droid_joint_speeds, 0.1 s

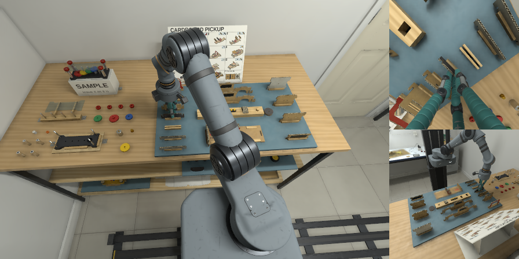R joints -18 -10 47 92 -12 48 -75, 578 241 53, 0 0 -100, -100 0 0, 9. Torso joints 774. Base. Camera 10 165 775, 54 -3 -84, -6 -100 0

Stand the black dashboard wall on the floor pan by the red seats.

[0.00, -0.01, -0.12, 0.00, -0.04, 0.15, -0.04, 0.94, 0.000, 0.000, 0.000, 0.00]
